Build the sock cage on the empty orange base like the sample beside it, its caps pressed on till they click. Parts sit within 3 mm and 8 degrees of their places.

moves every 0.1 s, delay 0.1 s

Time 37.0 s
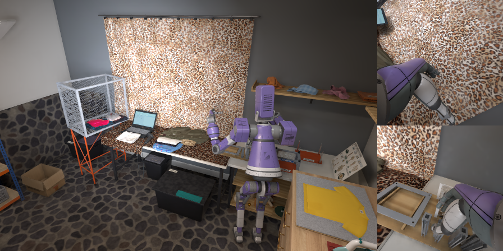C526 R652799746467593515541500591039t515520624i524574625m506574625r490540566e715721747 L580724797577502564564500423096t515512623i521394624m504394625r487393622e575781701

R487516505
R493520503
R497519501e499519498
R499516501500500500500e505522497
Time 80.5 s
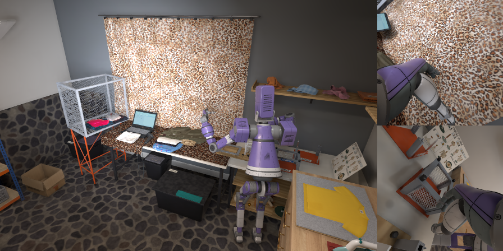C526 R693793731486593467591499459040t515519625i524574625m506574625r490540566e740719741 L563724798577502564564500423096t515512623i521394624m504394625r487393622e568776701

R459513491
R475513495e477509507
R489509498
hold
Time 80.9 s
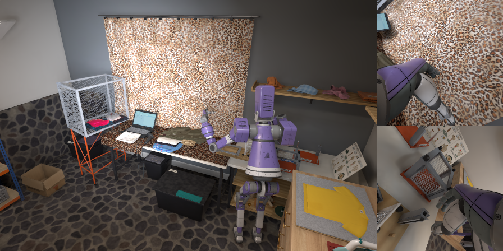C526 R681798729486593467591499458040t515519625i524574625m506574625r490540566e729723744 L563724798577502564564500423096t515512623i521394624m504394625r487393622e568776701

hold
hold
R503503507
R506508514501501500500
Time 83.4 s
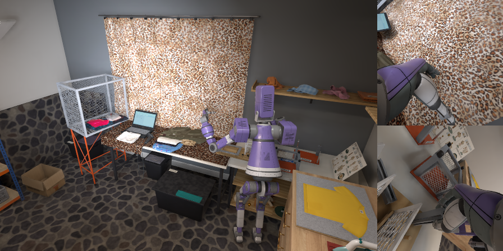C526 R683809734485593468590500457024t515528624i524567625m506567625r490540563e729730744 L563724798577502564564500423096t515512623i521394624m504394625r487393622e568776701

R500491500m500489496r500500497
R500483500r500500497
R500477500500499500500
R501472501500497500500r500501497
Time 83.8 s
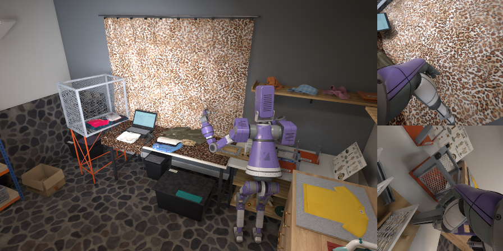C526 R683804734485594468591500458024t515528624i524567625m506567625r490540559e730726744 L563724798577502564564500423096t515512623i521394624m504394625r487393622e568776701

R509464504500493500500e508474499
R518458508500488500500e510461497
R530458514500482500500r500501499e513451493
R541461518499478500500e519450487
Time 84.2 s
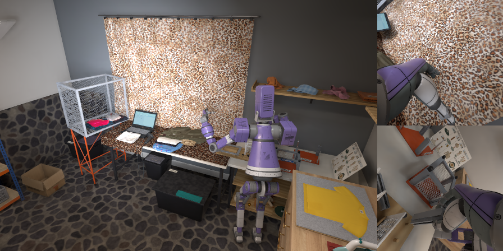C526 R689788736489594467596501471024t515528624i524567625m507567625r490541557e734711742 L563724798577502564564500423096t515512623i521394624m504394625r487393622e568776701

R547467521499476500500e524458483
R550473522500474500500t501519494r500502499e525464479
R553479522500472499500e529472476
R553481523500471499500
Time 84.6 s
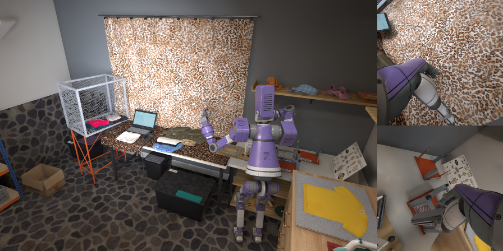C526 R710775746502593464600501507024t515528624i524567625m507567625r490543556e746695733 L563724798577502564564500423096t515512623i521394624m504394625r487393622e568776701

R554483524500470500500
R554488523500470500500
R555489523501471499500
R556490524501471499500e544514456
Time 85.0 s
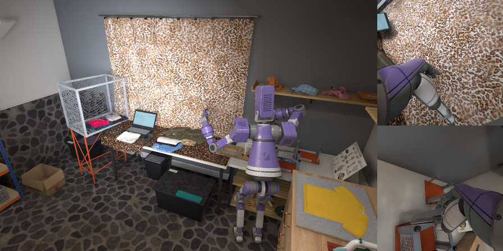C526 R734768756517593468587501550024t515528624i524567625m507567625r490544555e764693718 L563724798577502564564500423096t515512623i521394624m504394625r487393622e568776701

R555491524501473500500e543527454
R556491523501475500500e537532454
R558492524501478499500e529531458
R559492524501481499500e521525463
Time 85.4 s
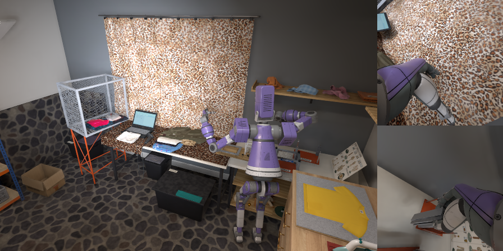C526 R758763767527594477561501579024t515528624i524567625m507567625r490544555e780705699 L563724798577502564564500423096t515512623i521394624m504394625r487393622e568776701

R558494524501487499500e512515475
R558496525501492500500e506508486
R558500525501496500500e501503498
R557506524e498500506
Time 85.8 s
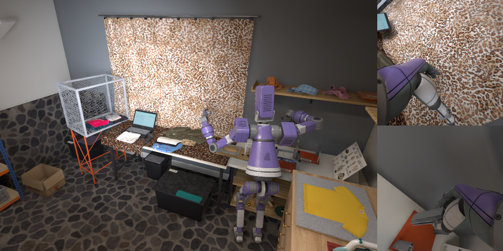C526 R783761777531594483547501588024t515528624i524567625m507567625r490544555e783709693 L563724798577502564564500423096t515512623i521394624m504394625r487393622e568776701

R553515523e497504512
R542523519e496507513
R526527511e496506511 L500501500
R512524505
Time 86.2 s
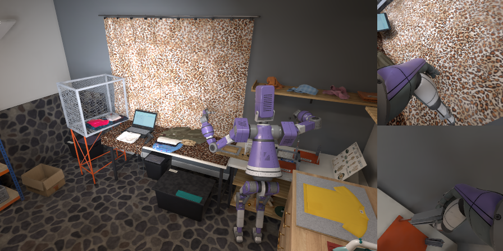C526 R804768786531594483546501589024t515528624i524567625m507567625r490544555e781710699 L563724798577502564564500423096t515512623i521394624m504394625r487393622e568776701

R503514502
hold
hold
hold
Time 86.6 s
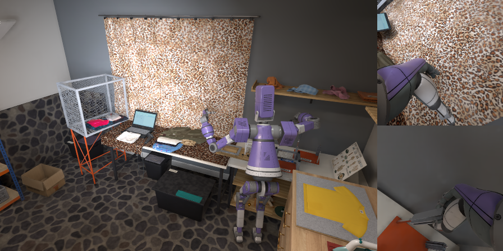C526 R805773787531594483546500589024t515528624i524567625m507567625r490544555e781711699 L563724798577502564564500423096t515512623i521394624m504394625r487393622e568776701

hold
R500500499501501499500
R499500498
R499502499
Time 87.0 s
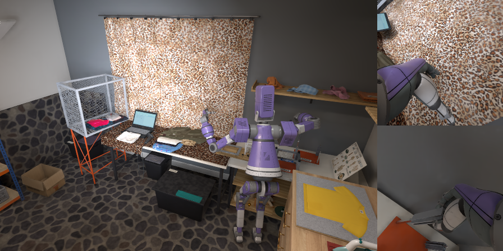C526 R805773786532593484547499588024t515528624i524567625m507567625r490544555e781711699 L563724798577502564564500423096t515512623i521394624m504394625r487393622e568776701

R500505500500501500500
R500506500
R500505500
R500505500
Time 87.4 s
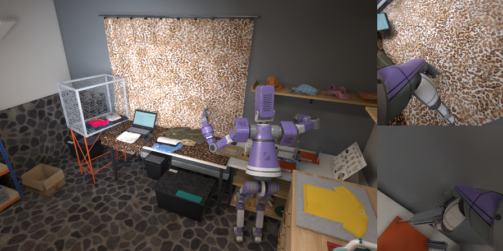C526 R805775786532593484548499588024t515528624i524567625m507567625r490544555e781712699 L563724798577502564564500423096t515512623i521394624m504394625r487393622e568776701

R500505500
R500506500
R500506500
R500505500
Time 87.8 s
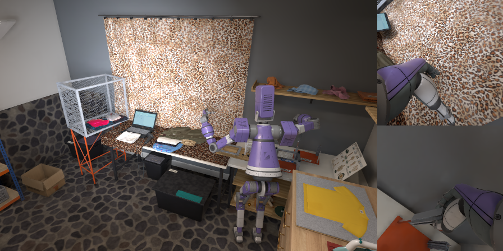C526 R805778786532593483548499588024t515528624i524567625m507567625r490544555e781713700 L563724798577502564564500423096t515512623i521394624m504394625r487393622e568776701

R500505500
R499505500
R499505500
R500506500
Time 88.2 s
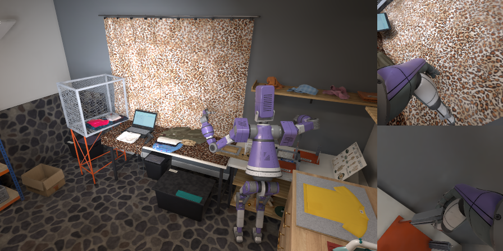C526 R805780786532593484548499588024t515528624i524567625m507567625r490544555e781713700 L563724798577502564564500423096t515512623i521394624m504394625r487393622e568776701

R500505500
R500503500
hold
hold
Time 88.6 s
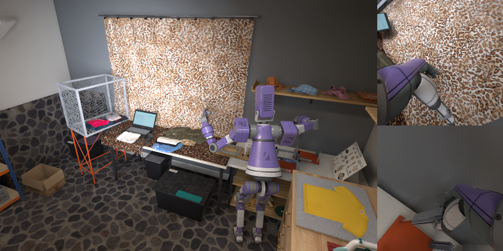C526 R805782786532593484548499588024t515528624i524567625m507567625r490544555e781714701 L563724798577502564564500423096t515512623i521394624m504394625r487393622e568776701

hold
R500509500
R500519500
R500525500e498511506
R500527500e498513505
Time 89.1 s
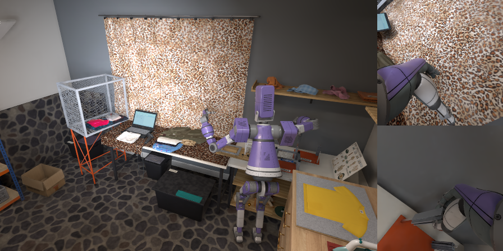C526 R805787787532593484548499588024t515528624i524567625m507567625r490544555e780716702 L563724798577502564564500423096t515512623i521394624m504394625r487393622e568776701

R500529500e497512506
R499528500e496509508
R500527500
R500527500
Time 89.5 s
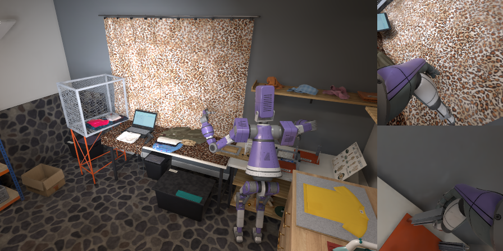C526 R805800787532593483548499588024t515528624i524567625m507567625r490544555e778721706 L563724798577502564564500423096t515512623i521394624m504394625r487393622e568776701

R500524499
R500516500
R500509500
hold
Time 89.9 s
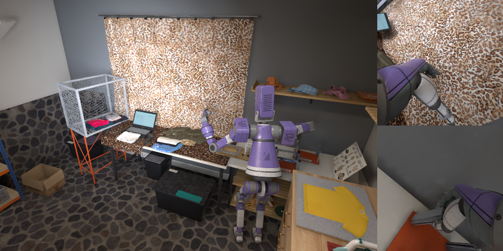C526 R805809787532593484548499588024t515528624i524567625m507567625r490544555e777725708 L563724798577502564564500423096t515512623i521394624m504394625r487393622e568776701

hold
Rt501514496i499492498m499492497
Rt500505499i500497499m500497499
Rt500499500i500501500m500501500
Rt500499500i500502500
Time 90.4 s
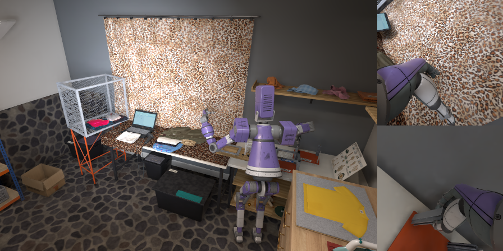C526 R805809787532593484548499588027t515526624i524568625m506568625r490544555e777725708 L563724798577502564564500423096t515512623i521394624m504394625r487393622e568776701

Rt500499500i500502500m500502500
Rt500498500i500502500m500502500
Rt500495500i500504500m500505500r500499502
Rm500504500r500498505
Rr500497506
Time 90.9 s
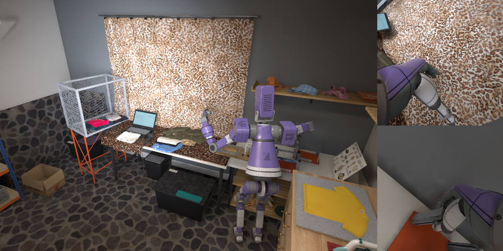C526 R805809786532593484548499588034t515522624i524572625m506572625r490543557e777725708 L563724798577502564564500423096t515512623i521394624m504394625r487393622e568776701

Rr500498507
Rr500499505
hold
Rr500500502
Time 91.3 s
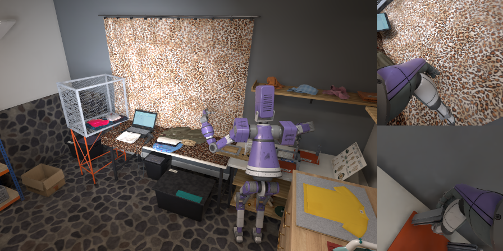C526 R805809786532593484548499588038t515520624i524573625m506574625r490540565e777725708 L563724798577502564564500423096t515512623i521394624m504394625r487393622e568776701

hold
R500498500
R500491500
R500482500
R500475500
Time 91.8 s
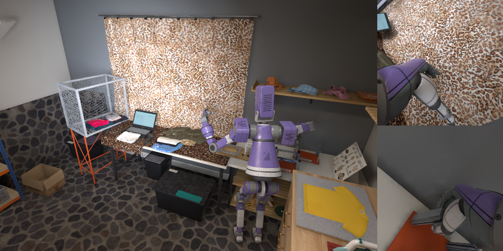C526 R805806786532593484548499588038t515520624i524573625m506574625r490540566e778723707 L563724798577502564564500423096t515512623i521394624m504394625r487393622e568776701

R499470500
R496462500
R490455499
R476455496
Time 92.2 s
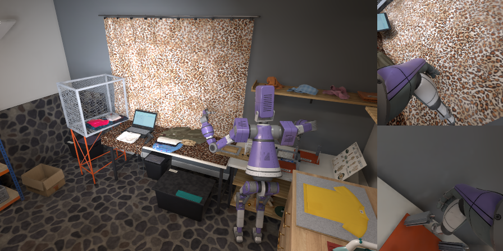C526 R804791786532593484548499588038t515520624i524573625m506574625r490540566e780717701 L563724798577502564564500423096t515512623i521394624m504394625r487393622e568776701

R461459493
R450471492501500502500e502488495
R443483491502499504500
R440493490503499507500
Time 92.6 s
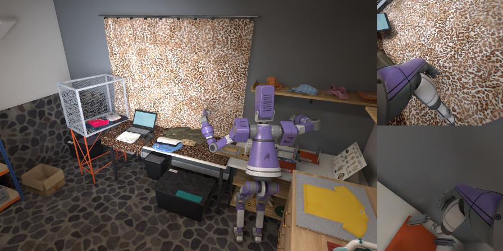C526 R786776783530594486547498588038t515520624i524573625m506574625r490540566e782713698 L563724798577502564564500423096t515512623i521394624m504394625r487393622e568776701

R440500489504499510500
R439506489505499512500
R440510489506499513500
R441513489506499515500e498502505
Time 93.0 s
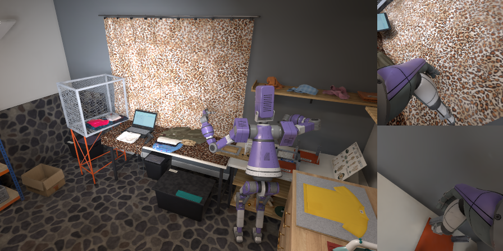C526 R759776779517598493546498589038t515520624i524573625m506574625r490540566e782714698 L563724798577502564564500423096t515512623i521394624m504394625r487393622e568776701

R442514489506498515500e498501506
R441515489507498515500e497503509
R442516489507498516500
R442515489507498516500
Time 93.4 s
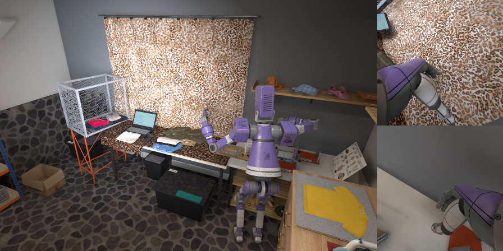C526 R733782774495600504544499590038t515520624i524573625m506574625r490540566e780716702 L563724798577502564564500423096t515512623i521394624m504394625r487393622e568777701

R444514489506499515500
R442515489506498514500
R443515490506498512500
R446517490505499511500e479517530
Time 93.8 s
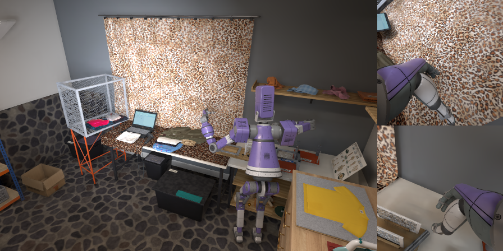C526 R707789769474596512541500591038t515520624i524573625m506574625r490540566e774722712 L563724798577502564564500423096t515512623i521394624m504394625r487393622e568776701

R450517491504499510500
R465516494503499507500
R479516496
R491509499
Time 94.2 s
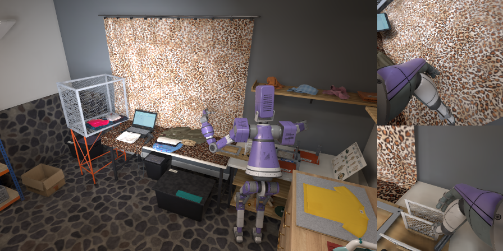C526 R688796766462591517540500592038t515520624i524573625m506574625r490540566e766730721 L563724798577502564564500423096t515512623i521394624m504394625r487393622e568776701

R497503499500500501500
hold
R501500500
R500500501t500503500i500498500m500497500
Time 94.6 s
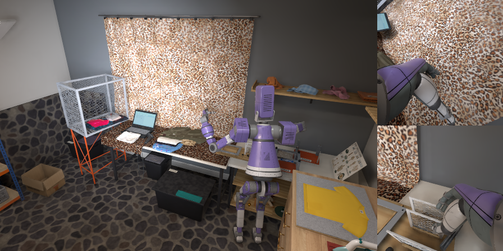C526 R686797766461591517540500592038t515520624i524573625m506574625r490540566e766731722 L563724798577502564564500423096t515512623i521394624m504394625r487393622e568776701

R494501504t500505500i500496500m500495500
R487503508i500496500m500495500
R483506510t500504500i500496500m500495500
R482510510500501500500t500501500i500498500m500499500
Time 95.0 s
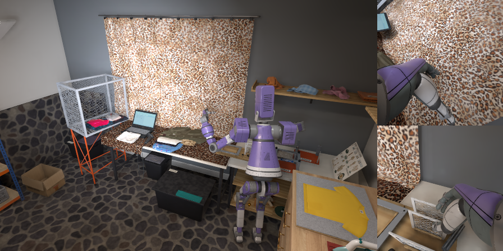C526 R683798768461591517540500592029t515525624i524569625m506569625r490540566e761732726 L563724798577502564564500423096t515512623i521394624m504394625r487393622e568776701

R487515507t500505499i499498500m500498499r500500499
R492520503t500501500i500499500m500498500r500500501e488510507
R496520501t500504500i500499500m500498500r500500499e490503507
R499517500t501510498i500495499m500495499r500500498e484483516
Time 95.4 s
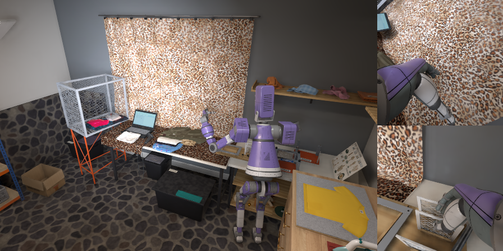C526 R678805771461591517541500591023t515528624i524567625m506566625r490540566e755736730 L563724798577502564564500423096t515512623i521394624m504394625r487393622e568776701

R501509501t500502500i500499500m500499500r500501500e486478515
Rt500497501m500501501r500500501
Rm500502501
hold
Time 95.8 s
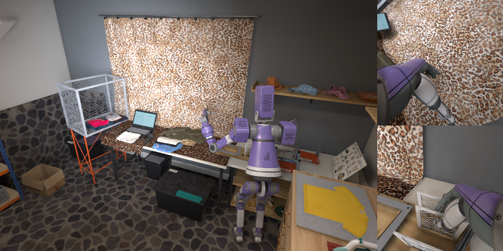C526 R678809771461590517541500591019t515530624i524565625m506565625r490540566e752730733 L563724798577502564564500423096t515512623i521394624m504394625r487393622e568776701

Rt500503500i500498500m500497500
Rt500506500i500496501m500494500
Rt500506500i500496500
Rt500505500i500495500m500494500
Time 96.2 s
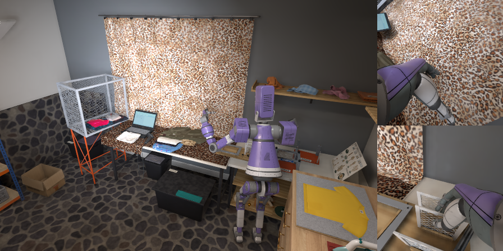C526 R678809771461591517541500591014t515533625i524563626m506561626r490540566e752730733 L563724798577502564564500423096t515512623i521394624m504394625r487393622e568776701

Rt500505500i500494500m500494500
Rt500505500i500495500m500494500
Rt500505500i500494500m500494500
Rt500500499i500494500m500499500
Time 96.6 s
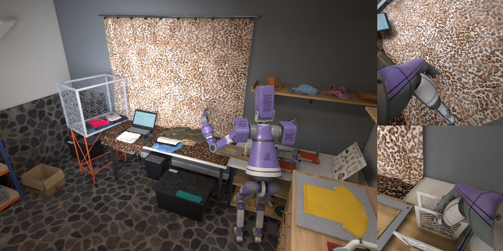C526 R678809771461591517541500591002t515538625i524556626m507555626r490540566e752730733 L563724798577502564564500423096t515512623i521394624m504394625r487393622e568776701

Rt500504499i500498500m500497499
Rt500509497i499499498m499496497r500500499
Rt501514496i499498498m499494497r500500497
Rt501515495i499496497m499493496
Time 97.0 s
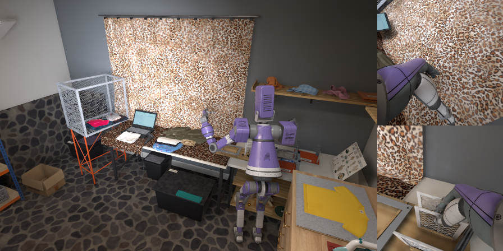C526 R678809771461591517541500591000t515539625i524554625m506554626r490540565e752730733 L563724798577502564564500423096t515512623i521394624m504394625r487393622e568776701

Rt501513495i499495498r500500497
Rr500500497
Rt501512496
R500499500r500500497
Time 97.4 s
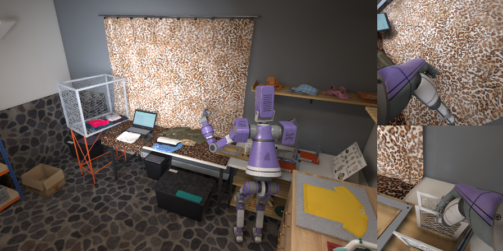C526 R678809771461591517541500591000t515540624i524554625m506554626r490540561e752730733 L563724798577502564564500423096t515512623i521394624m504394625r487393622e568776701

R500496500
R500490500r500501497
R500485500
R500479500
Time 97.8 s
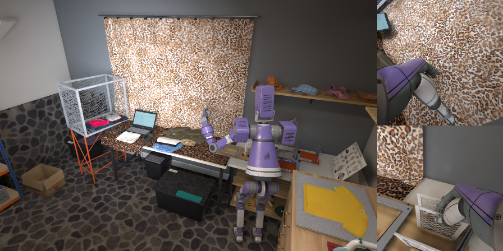C526 R678805771461590517541500591000t515540624i524554625m506554626r490541557e753728733 L563724798577502564564500423096t515512623i521394624m504394625r487393622e568776701

R501474500r500501499
R507466500
R515459499e517469487
R528456499r500501499
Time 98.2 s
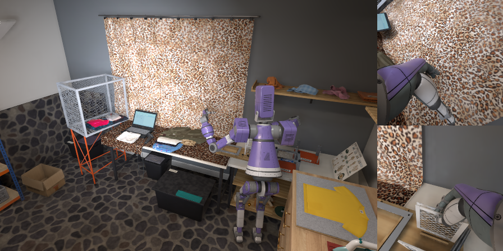C526 R681790771461590518541500591000t515540624i524555625m506554626r490542557e758718730 L563724798577502564564500423096t515512623i521394624m504394625r487393622e568776701

R540459499
R548466499
R553470499
R555475499500502500500
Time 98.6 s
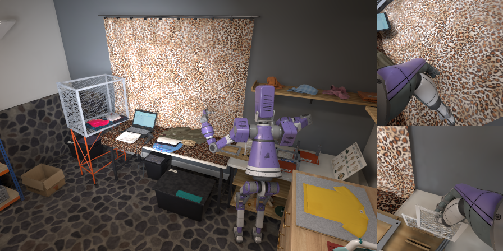C526 R701775770461591517541500591000t515540624i524555625m506554626r490543556e776710709 L563724798577502564564500423096t515512623i521394624m504394625r487393622e568776701

R556479499500507499500
R557482499500519499500
R556485498501530499500
R554487497501537499500
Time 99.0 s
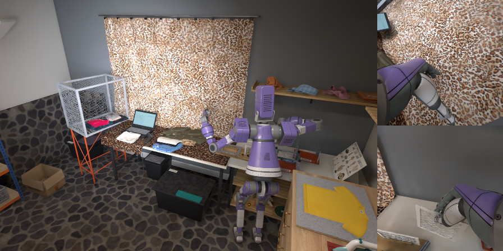C526 R726766770468591527563499577000t515540624i524555625m506554626r490543556e784713690 L563724798577502564564500423096t515512623i521394624m504394625r487393622e568776701

R550490498500540498500
R548491499500542498500
R544491499500541498500
R545491499500542498500e492488519
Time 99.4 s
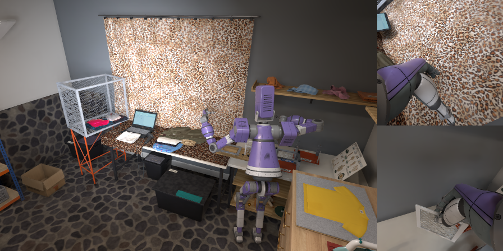C526 R748762770489591540596498529000t515540624i524555625m506554626r490543556e784712692 L563724798577502564564500423096t515512623i521394624m504394625r487393622e568776701

R546492500500542497500e491486521
R549493501500541497500e492489518
R553494501500539498500
R557497501500531498500
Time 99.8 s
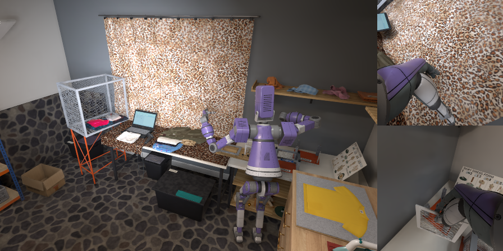C526 R771759770516591539595497469000t515540624i524555625m506554626r490543556e781708699 L563724798577502564564500423096t515512623i521394624m504394625r487393622e568777701

R558503501499521498500
R553513500500510498500
R546522499
R527526500
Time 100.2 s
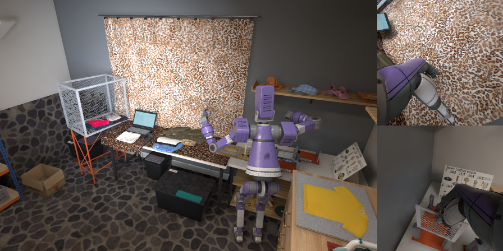C526 R794764770524591534587495451000t515540624i524555625m506554626r490543556e782711696 L563724798577502564564500423096t515512623i521394624m504394625r487393622e568776701

R512527500500500499500
R502523501
R500518501
R499511500
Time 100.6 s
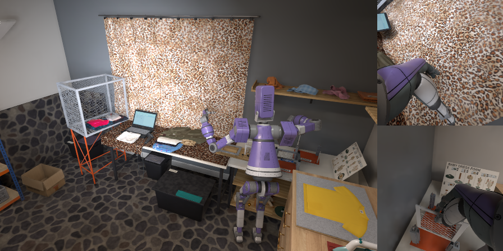C526 R797774770525591534587495451000t515540624i524555625m506554626r490543556e782714696 L563724798577502564564500423096t515512623i521394624m504394625r487393622e568776701

hold
R500500500
hold
R500500500
